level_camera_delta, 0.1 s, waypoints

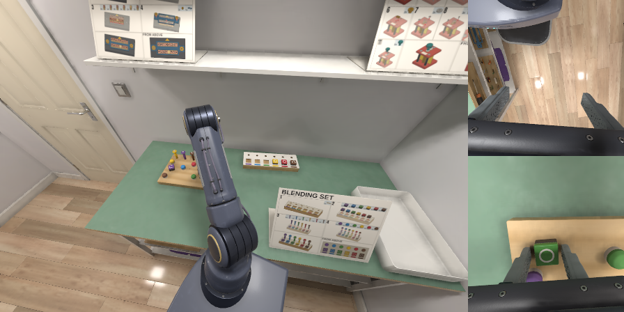R -137 758 542, 0 100 0, -100 0 8, 46. L -364 497 -154, 0 100 0, -39 0 -92, 110. Base. Head -67 46. Camera 1606, 0 72 70, 100 0 0

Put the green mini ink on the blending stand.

R500500500500501500476 L500500500500500500500 B500500500 E500500
